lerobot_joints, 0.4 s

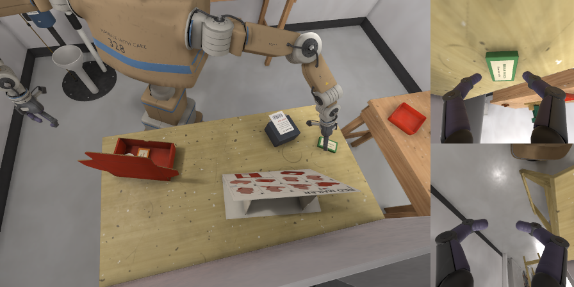R joints 98 50 -108 113 -72 -9 61, 389 -322 133, 17 0 -98, -1 100 0, 45, tips 0 -31 130, 0 30 130. L joints 99 114 -142 58 -26 0 42, -9 864 43, 5 50 -86, -100 8 -1, 76, tips 0 46 146, 0 -47 147. Torso joints 546. Base. Camera 560 433 889, -40 -9 -91, -32 95 5
{"right_j1.pos": 98.5, "right_j2.pos": 50.4, "right_j3.pos": -107.5, "right_j4.pos": 113.2, "right_j5.pos": -72.4, "right_j6.pos": -8.7, "right_j7.pos": 61.4, "right_grip.pos": 36, "right_thumb_x.pos": 0.0, "right_thumb_y.pos": -31.4, "right_thumb_z.pos": 130.2, "right_index_x.pos": 0.0, "right_index_y.pos": 30.4, "right_index_z.pos": 130.2, "left_j1.pos": 99.1, "left_j2.pos": 114.0, "left_j3.pos": -141.8, "left_j4.pos": 57.7, "left_j5.pos": -25.5, "left_j6.pos": -0.5, "left_j7.pos": 41.6, "left_grip.pos": 60, "left_thumb_x.pos": 0.0, "left_thumb_y.pos": 45.8, "left_thumb_z.pos": 146.2, "left_index_x.pos": 0.0, "left_index_y.pos": -46.7, "left_index_z.pos": 146.7, "t1.pos": 545.7, "forward.pos": 0.0, "left.pos": 0.0, "turn_left.pos": 0.0}

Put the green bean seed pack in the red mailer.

{"right_j1.pos": 98.5, "right_j2.pos": 50.5, "right_j3.pos": -107.5, "right_j4.pos": 113.2, "right_j5.pos": -72.4, "right_j6.pos": -8.7, "right_j7.pos": 61.4, "right_grip.pos": 36, "right_thumb_x.pos": 0.0, "right_thumb_y.pos": -31.4, "right_thumb_z.pos": 130.1, "right_index_x.pos": 0.0, "right_index_y.pos": 30.9, "right_index_z.pos": 129.8, "left_j1.pos": 127.7, "left_j2.pos": 116.7, "left_j3.pos": -146.5, "left_j4.pos": 39.0, "left_j5.pos": -34.7, "left_j6.pos": -2.4, "left_j7.pos": 18.5, "left_grip.pos": 55, "left_thumb_x.pos": 0.0, "left_thumb_y.pos": 44.9, "left_thumb_z.pos": 146.2, "left_index_x.pos": 0.0, "left_index_y.pos": -42.1, "left_index_z.pos": 146.7, "t1.pos": 545.6, "forward.pos": 0.0, "left.pos": 0.1, "turn_left.pos": 0.0}
